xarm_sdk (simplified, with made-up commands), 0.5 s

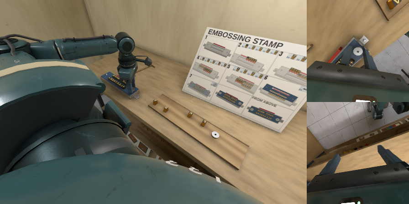R 260 -404 257, 0 0 -100, 0 100 0, 110. L 306 482 47, 0 0 -100, -77 -63 0, 34. Base. Head 49 47. Camera 81 61 442, 45 52 -73, 76 -65 0
right.set_servo_cartesian([259.8, -404.3, 256.9, -180.0, 0.0, -180.0])
right.set_gripper_position(850)
left.set_servo_cartesian([306.1, 481.8, 46.5, 179.8, 0.0, -50.7])
left.set_gripper_position(265)
base.move(0.0, 0.0, 0.0)
head.move(49.3, 46.8)

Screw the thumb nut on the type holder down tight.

left.set_servo_cartesian([306.3, 481.8, 46.3, 179.8, 0.0, -56.1])
left.set_gripper_position(2)
base.move(-0.1, 0.1, 0.0)
